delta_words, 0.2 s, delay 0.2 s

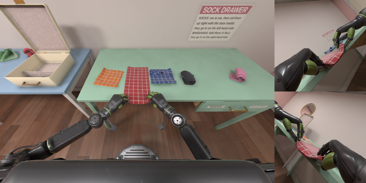R 77 523 341, -46 66 60, -41 -75 52, 12, tips 15 34 124, 21 61 125, 4 62 125, -12 60 122, -28 62 109. L -72 526 336, 46 66 60, -41 75 -51, 0, tips 16 -38 126, 23 -52 126, 4 -52 126, -13 -47 122, -28 -49 109. Base. Head 0 52. Camera 721, 0 79 62, 100 0 0

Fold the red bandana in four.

R right 1 down 3 near 3 tipnear 1 close 12t500506501i500492500m500492500r500492500l501491500 L right 0 tipaway 0t504460480i496521490m501512494r500500500l500499500
